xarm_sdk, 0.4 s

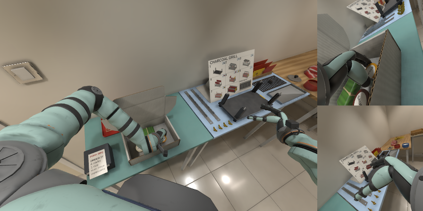R 477 -277 292, 59 69 -43, 77 -64 2, 81, tips 13 -10 103, 18 89 104, 3 90 105. L 385 87 26, 13 -9 -99, -98 11 -14, 39, tips 12 -10 104, 18 -61 105, 3 -61 105. Base. Head 16 49. Camera 71 20 692, 62 18 -76, 28 -96 0
right.set_servo_cartesian([476.6, -276.8, 292.1, 177.2, -64.7, 52.7])
right.set_gripper_position(850)
right.move_thumb(12.7, -10.4, 103.3)
right.move_index(17.8, 89.1, 104.3)
right.move_middle(3.4, 89.7, 105.3)
left.set_servo_cartesian([384.5, 86.9, 25.5, -171.8, -3.9, -97.2])
left.set_gripper_position(409)
left.move_thumb(12.3, -9.6, 104.3)
left.move_index(17.6, -60.9, 105.3)
left.move_middle(3.4, -61.0, 105.3)
base.move(0.0, 0.0, 0.0)
head.move(16.1, 48.9)

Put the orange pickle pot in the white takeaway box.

right.set_servo_cartesian([476.8, -276.5, 291.9, 177.2, -64.7, 52.7])
right.move_thumb(12.6, -10.3, 103.3)
right.move_index(17.8, 89.0, 104.3)
right.move_middle(3.4, 89.6, 105.3)
left.set_servo_cartesian([384.0, 86.9, 25.8, -171.8, -3.9, -97.2])
left.set_gripper_position(524)
left.move_thumb(12.3, -3.6, 104.3)
left.move_index(17.6, -70.1, 105.3)
left.move_middle(3.4, -68.9, 105.2)
base.move(0.0, -0.1, 0.0)
